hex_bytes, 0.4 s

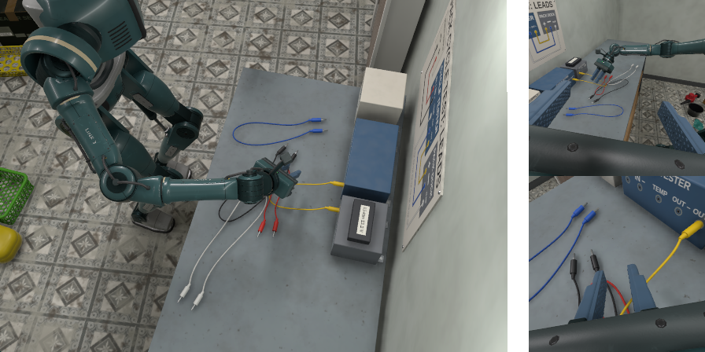R 58 1153 650, 50 63 59, 76 0 -65, 28. L -84 860 1140, 4 22 -98, -98 20 0, 110. Base. Camera 2043, -1 88 48, 100 1 0

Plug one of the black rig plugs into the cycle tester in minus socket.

7947567DD9D57F26A1BFD800800800800800800000800800800
